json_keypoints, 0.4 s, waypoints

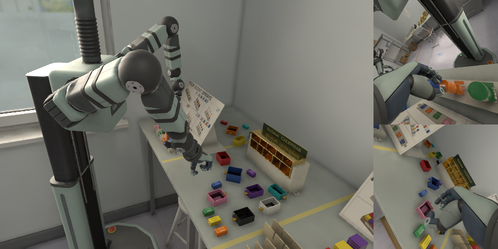R 448 -95 140, -1 -1 -100, 70 72 -1, 12, tips 14 22 91, 14 57 91, 6 37 63, -8 34 56. L 257 323 120, 0 0 -100, 26 97 0, 16, tips 13 -26 104, 20 -54 105, 5 -54 105, -9 -34 55. Base. Camera 465 -818 708, -9 88 -46, 99 11 2
{"right": {"points": [448.8, -94.5, 260.3, 436.9, -106.7, 140.5, 459.2, -83.7, 140.2], "thumb": [14.3, 22.0, 90.8], "index": [14.5, 56.5, 91.4], "middle": [5.6, 36.8, 62.7], "ring": [-8.2, 34.0, 55.5]}, "left": {"points": [257.5, 322.8, 240.1, 261.7, 340.3, 120.1, 252.5, 305.5, 120.1], "thumb": [12.6, -25.6, 103.9], "index": [19.7, -54.2, 105.1], "middle": [4.9, -54.3, 104.8], "ring": [-8.9, -33.6, 55.4]}, "base": [0.0, 0.0, 0.000]}

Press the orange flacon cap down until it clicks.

{"right": {"points": [448.8, -94.6, 260.3, 436.7, -107.0, 140.5, 459.4, -83.6, 140.2], "thumb": [14.4, 21.3, 91.1], "index": [14.3, 57.0, 91.5], "middle": [5.6, 36.8, 62.8], "ring": [-8.2, 33.9, 54.9]}, "left": {"points": [257.7, 323.0, 238.8, 260.4, 335.6, 118.8, 253.6, 310.6, 118.8], "thumb": [12.7, -31.6, 103.4], "index": [19.7, -49.6, 105.9], "middle": [4.9, -49.7, 105.0], "ring": [-7.8, -33.4, 55.7]}, "base": [0.0, -0.1, 0.000]}
